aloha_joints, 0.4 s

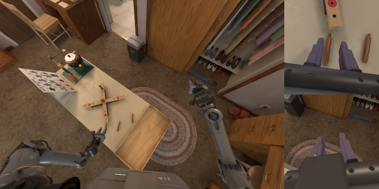R joints -1 33 -8 121 -12 -65 38, 552 -323 433, 79 -15 -59, -7 -99 15, 34. L joints 17 53 -121 87 62 -32 -104, 210 361 80, 68 3 -73, 4 -100 0, 36. Torso joints 665. Base. Camera 216 4 1012, 36 2 -93, 7 -100 0
[0.292, 0.925, -2.113, 1.511, 1.073, -0.567, -1.812, 0.38, -0.015, 0.581, -0.131, 2.113, -0.213, -1.140, 0.666, 0.37, 0.665, 0.000, 0.000, 0.000]

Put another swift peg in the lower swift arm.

[0.242, 0.838, -2.080, 1.325, 1.021, -0.535, -1.706, 0.38, -0.015, 0.581, -0.131, 2.113, -0.214, -1.140, 0.666, 0.37, 0.665, 0.000, 0.000, 0.000]
